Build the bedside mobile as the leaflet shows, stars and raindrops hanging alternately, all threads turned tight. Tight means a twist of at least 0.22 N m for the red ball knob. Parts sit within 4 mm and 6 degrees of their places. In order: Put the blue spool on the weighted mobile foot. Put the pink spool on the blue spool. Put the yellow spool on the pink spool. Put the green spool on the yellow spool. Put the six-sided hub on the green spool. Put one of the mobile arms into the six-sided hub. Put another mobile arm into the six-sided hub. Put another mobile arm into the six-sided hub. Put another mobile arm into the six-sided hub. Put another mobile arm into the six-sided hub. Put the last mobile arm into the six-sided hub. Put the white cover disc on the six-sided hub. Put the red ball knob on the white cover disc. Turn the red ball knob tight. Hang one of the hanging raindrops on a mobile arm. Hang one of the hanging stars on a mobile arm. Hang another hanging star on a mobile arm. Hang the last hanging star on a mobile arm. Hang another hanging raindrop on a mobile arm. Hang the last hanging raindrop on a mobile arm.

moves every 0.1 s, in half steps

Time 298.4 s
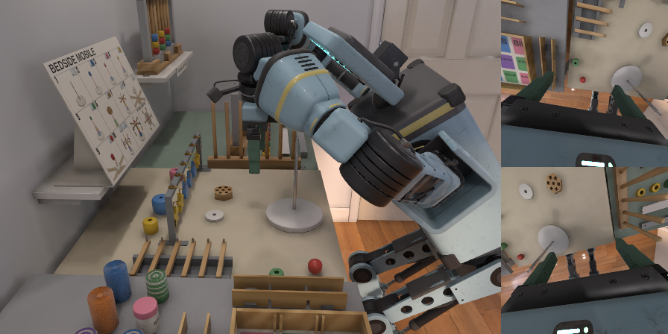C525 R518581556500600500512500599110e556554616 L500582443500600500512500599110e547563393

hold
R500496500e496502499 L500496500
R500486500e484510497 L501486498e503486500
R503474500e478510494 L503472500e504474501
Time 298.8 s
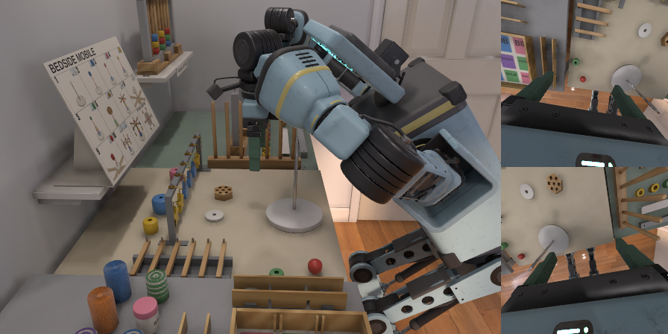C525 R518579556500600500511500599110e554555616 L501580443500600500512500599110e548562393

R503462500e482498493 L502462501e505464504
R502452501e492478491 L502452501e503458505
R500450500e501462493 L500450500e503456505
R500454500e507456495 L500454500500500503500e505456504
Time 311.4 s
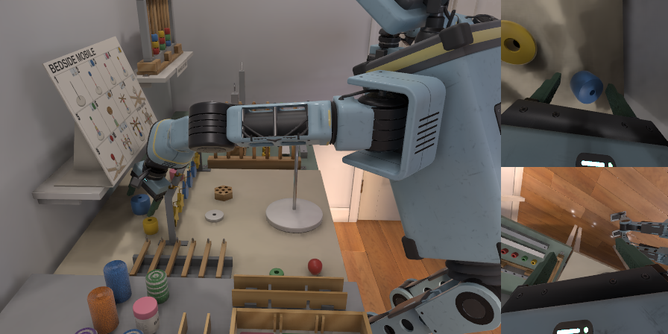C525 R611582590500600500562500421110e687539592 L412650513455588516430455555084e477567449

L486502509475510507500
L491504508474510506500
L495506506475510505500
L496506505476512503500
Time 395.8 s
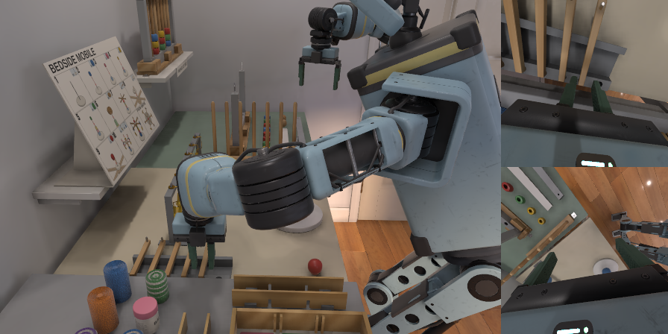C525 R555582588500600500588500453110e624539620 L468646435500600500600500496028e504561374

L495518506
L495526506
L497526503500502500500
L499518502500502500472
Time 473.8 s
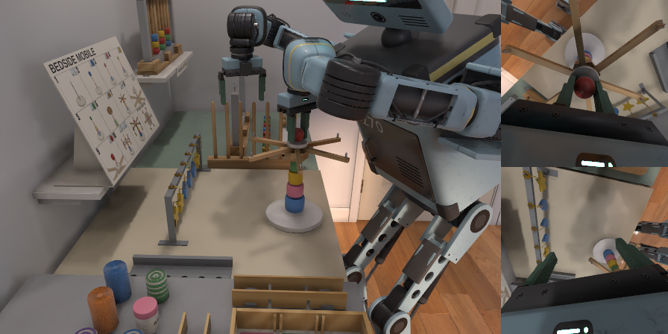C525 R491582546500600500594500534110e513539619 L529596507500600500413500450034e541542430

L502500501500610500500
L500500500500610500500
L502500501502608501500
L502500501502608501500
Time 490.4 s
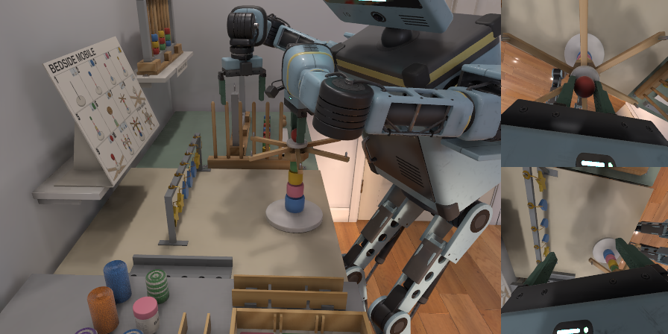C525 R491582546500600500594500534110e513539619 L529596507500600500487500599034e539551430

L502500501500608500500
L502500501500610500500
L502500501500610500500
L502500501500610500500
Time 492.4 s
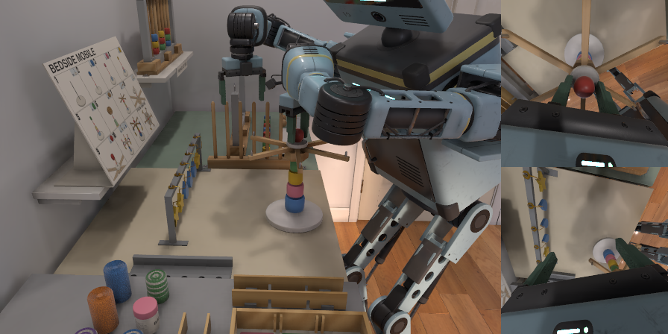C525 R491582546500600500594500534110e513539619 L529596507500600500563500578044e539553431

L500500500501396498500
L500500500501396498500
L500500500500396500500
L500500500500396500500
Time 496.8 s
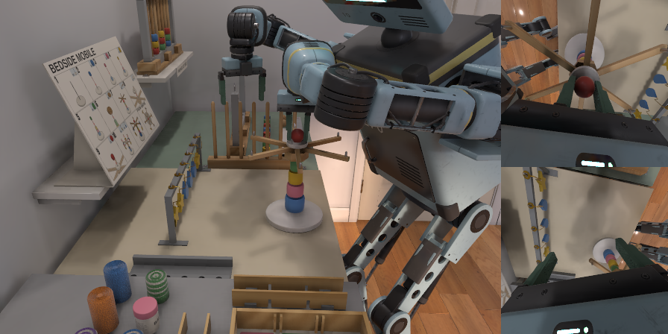C525 R491582546500600500594500534110e513539619 L529596506500600500403500526033e540547430

L502500501500608500500
L502500501500608500500
L502500501500610500500
L502500501500610500500
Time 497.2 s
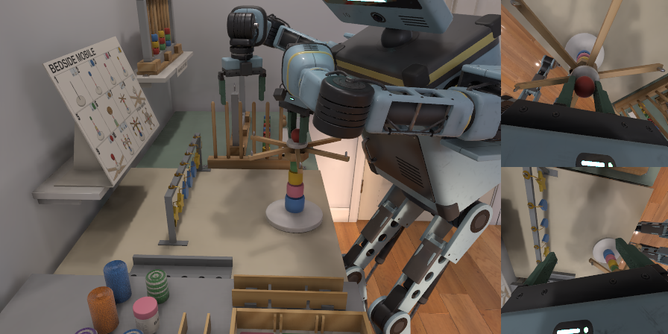C525 R491582546500600500594500534110e513539619 L529596507500600500452500587033e539550430

L502500501500610500500e500506497
L500500500500608500500
L500500500502604501500
L500500500502586501500
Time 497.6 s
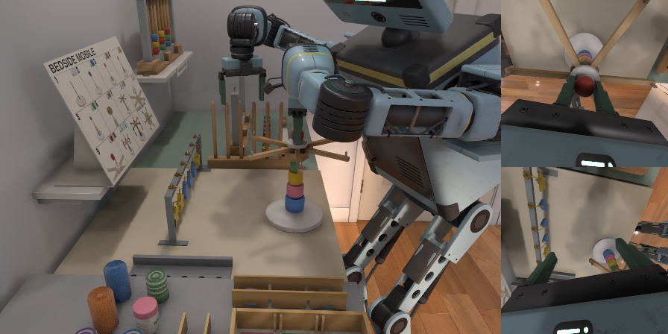C525 R491582546500600500594500534110e513539619 L529596507500600500529500596035e539552430

L500500500500562500500
L499500502500534500500
hold
hold
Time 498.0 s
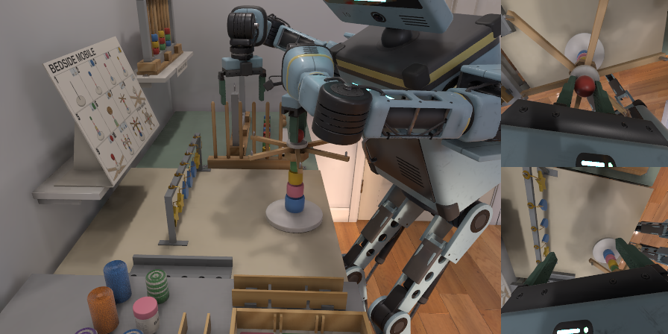C525 R491582546500600500594500534110e513539619 L529596507500600500555500584033e539553431

hold
hold
L500500500500512500500
L500500500500522500500
L502500501500528500500
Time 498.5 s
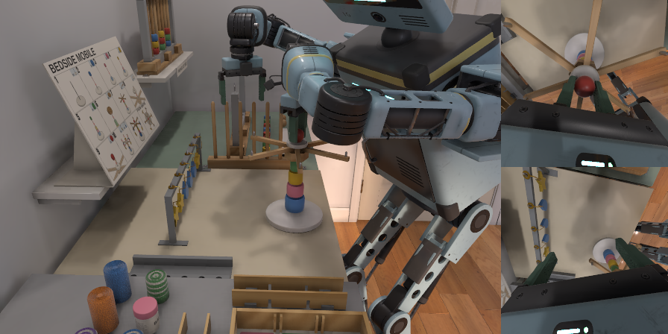C525 R491582546500600500594500534110e513539619 L529596507500600500562500578033e539553431

L502500501500530500500
L502500501500526500500
L502500501500520500500
L502500501501512498500
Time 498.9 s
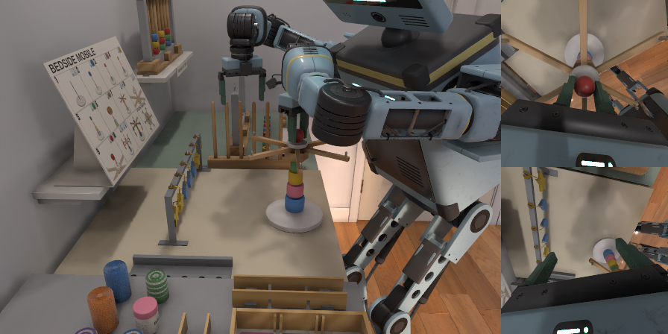C525 R491582546500600500594500534110e513539619 L529596506500600500574500567034e539554431

hold
hold
L502500501500502500516
hold
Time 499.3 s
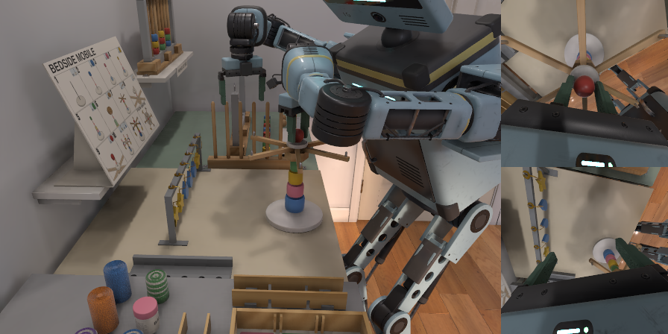C525 R491582546500600500594500534110e513539619 L529596507500600500575500566046e539554431

L500500500
hold
R498502499500502500500 L498496499
R491506495500512500500 L500476500
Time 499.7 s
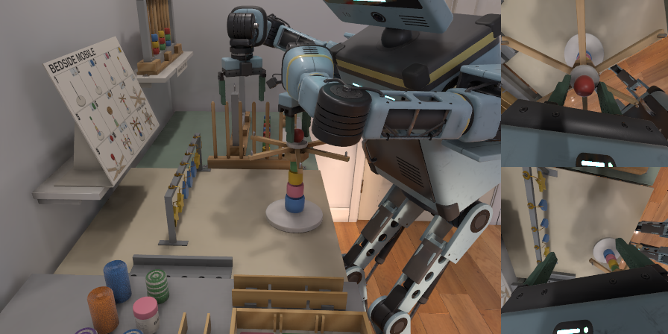C525 R491582546500600500595500532110e513539619 L529595507500600500575500566050e539554431

R482512490500526500460 L500456500e504462498
R470522482500542500460 L501450493e507458492
R458528475500554500460 L501454480500496500500e510462482
R452532469500564500460 L504466453500492500500e521456452
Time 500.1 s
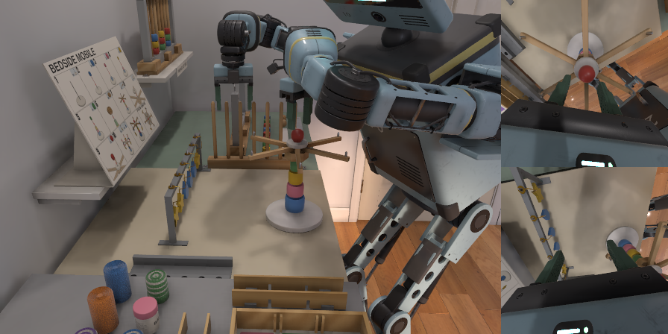C525 R485587543500600500600500504080e510538615 L529586505500600500574500567050e540546429

R449536467500570500460 L509478426500490500500e530464426
R449538467500572500460 L514488404500486500500e535488408
R448536468499572502472 L515492394501484498500e543502402
R448536468499572502500 L515496391501484498500
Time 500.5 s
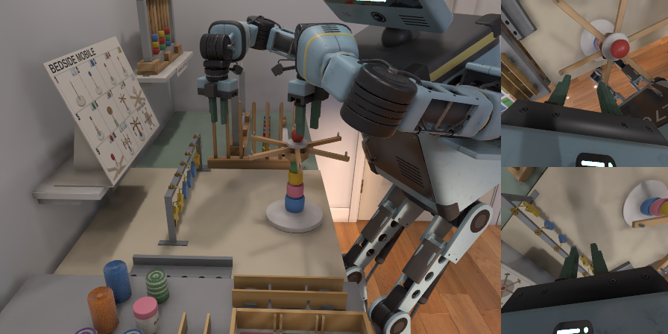C525 R474595536501600500588499452024e504539606 L532582485500600501567500574050e548542410

R450538470500572500500 L515500391498486499500
R450538470500572500500 L515500391498486499500
R448540468500572503500e478504452 L515500391498484499500
R448542468500572503500 L515500391498484499500
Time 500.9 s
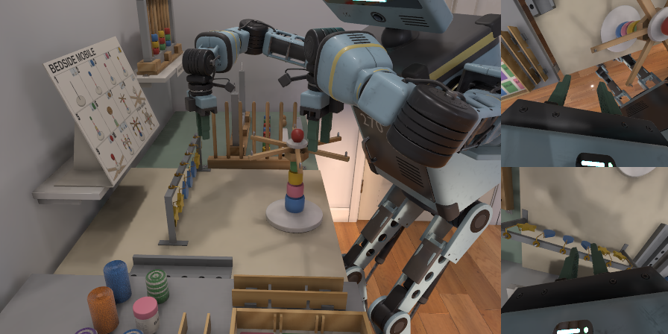C525 R461605528500600500543500410024e499540596 L536582458500600501557499582050e562545390

R451544468500570500500 L515500391500484500500e583512429
R455548472500562500500 L514502393500484500500e588510436
R463546479499552502500 L514502393498486499500
R475542486499534502500 L515502391498486499500
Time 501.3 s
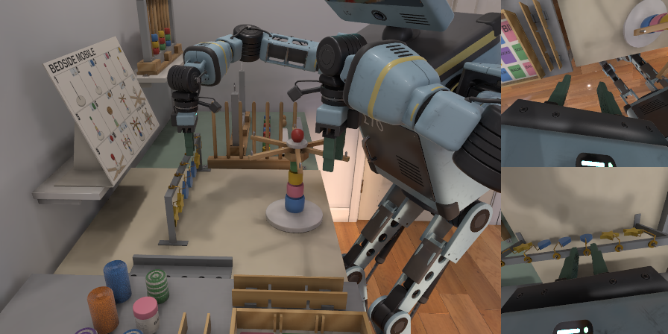C525 R452615522501600500500500400024e495544585 L539582434500600501547499588050e581549376

R488538492500518500500 L515500391499484502500
R495520496 L515500394499484502500
R500506500 L514500401498486499500
R499500502499500502500 L510500421498488499500
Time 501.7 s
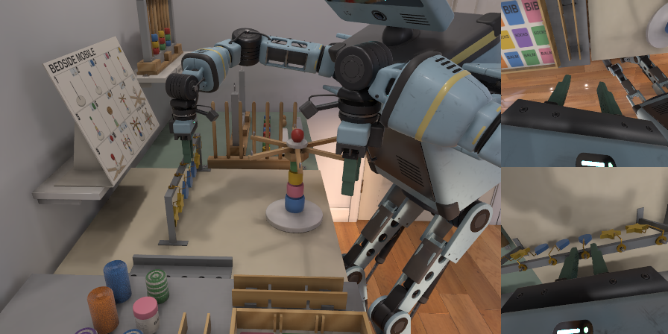C525 R451619522500600500496500400024e494547583 L542582412500600501537499593050e600553368

L506500444500492500500
L504502471
L501500493497498500500
L500500500
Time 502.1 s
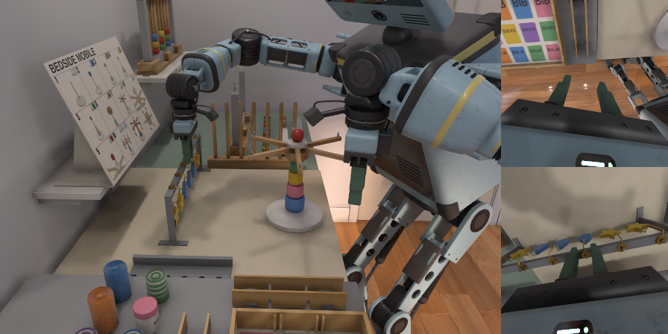C525 R451619522500600500495500400024e494547584 L543582406500600500534500594050e605554367

L499500502500500500500
hold
R501502498
R504514501
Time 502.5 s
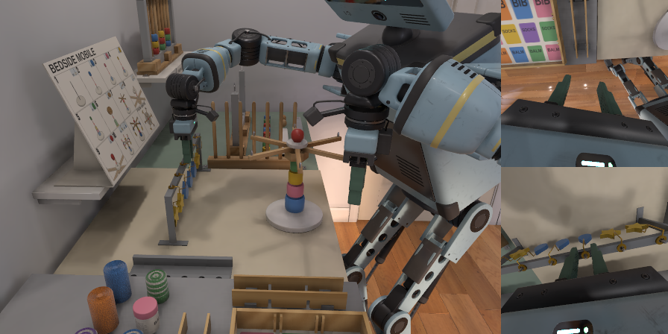C525 R451619521500600500495500400024e494547584 L543583406500600501534500594050e605554367

R506526502503502500500
R503530503
R502526501500500500476
R500516500
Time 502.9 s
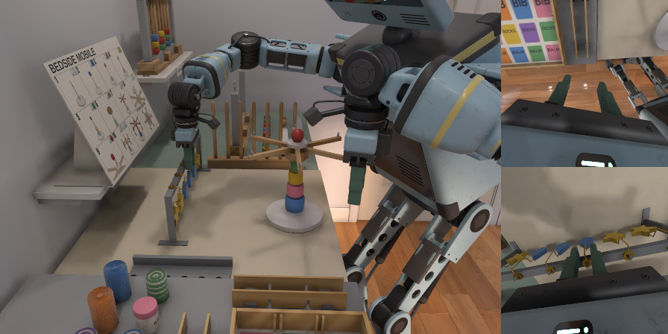C525 R452625522500600501495501400014e493549583 L543583406500600501534500594050e605554367

R500506500
hold
hold
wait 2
R500486500
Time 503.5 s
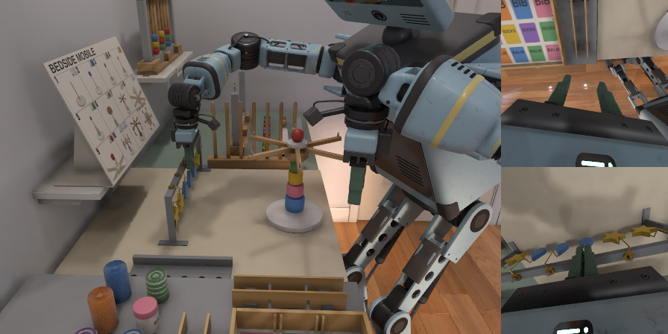C525 R452625522500600500495500400003e493549583 L543583406500600500534500594050e605554367

R504472501
R514466499
R525472498
R536476495500496500500
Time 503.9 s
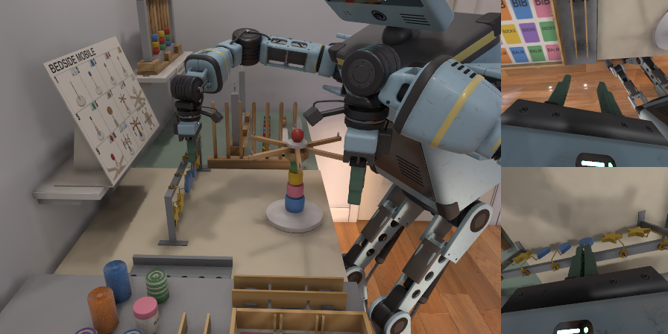C525 R455619522500600500495500400003e494546585 L543583406500600501534500594050e605554367

R545478491500488500500
R543480481501472498500
R538482472501454498500
R537486463501436498500e497488479 Le500498500
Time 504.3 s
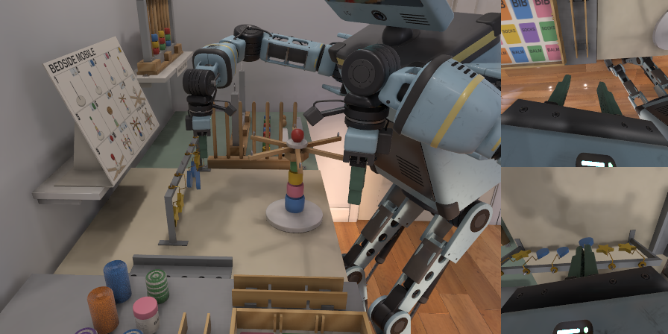C525 R464615518500600501516501401003e495544586 L543583406500600500534500594050e605554367

R537486458501424498500
R535484456501420498500
R532484454501420498500
R530488457501420498500
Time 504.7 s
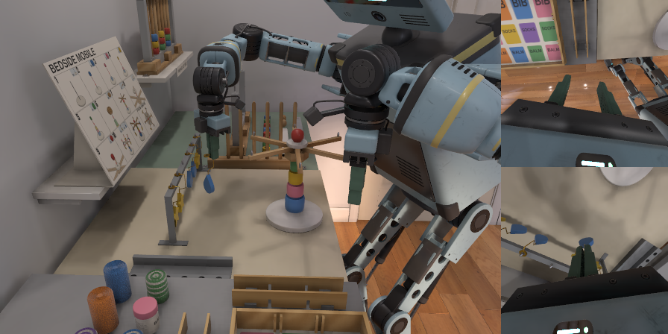C525 R472611508500600502569501427003e494542580 L543583406500600500534500594050e605553367

R528488455500420500500e496494462
R528488455502420501500e497492463
R528486455502418501500e497494463 Le503492500
R528486455502418501500
